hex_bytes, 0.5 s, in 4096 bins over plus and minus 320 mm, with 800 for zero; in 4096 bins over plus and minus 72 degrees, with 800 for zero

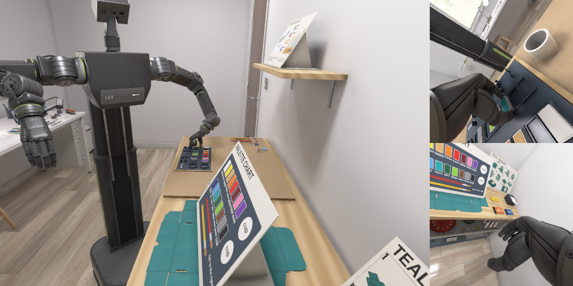R -441 285 590, 0 100 0, 66 0 -75, 47, tips 13 9 104, 18 69 105, 3 69 105, -11 69 102, -23 71 92. L -99 531 1273, 0 97 -25, 100 0 -1, 17, tips 13 -17 105, 13 -55 105, 6 -37 54, -8 -35 48, -18 -35 43. Base. Camera 563, 1 36 93, 100 -3 0

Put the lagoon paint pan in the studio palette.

8008008008008008006C68008008008008008008008008008008008008008008008028067FF800800800B0F8008448037FF7B980480080381180080080E7FF807809800800800
